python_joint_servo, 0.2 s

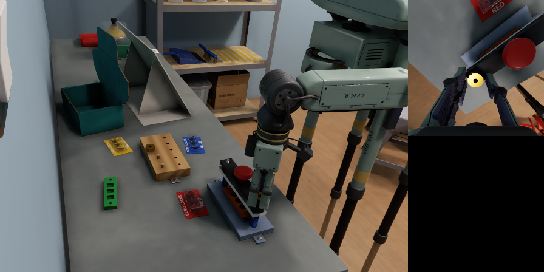R joints -100 113 83 115 66 86 -159, 559 266 115, 0 0 -100, -59 -81 0, 36. Torso joints 568. Base. Camera 920 764 611, -34 -79 -51, -93 35 7
arm.servo_j([-1.747, 1.974, 1.453, 2.006, 1.157, 1.500, -2.778])
arm.gripper.move(0.036)
torso.move(0.568)
base.move(0.000, 0.000, 0.000)

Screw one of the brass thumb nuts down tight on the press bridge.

arm.servo_j([-1.749, 1.976, 1.454, 2.006, 1.156, 1.498, -2.789])
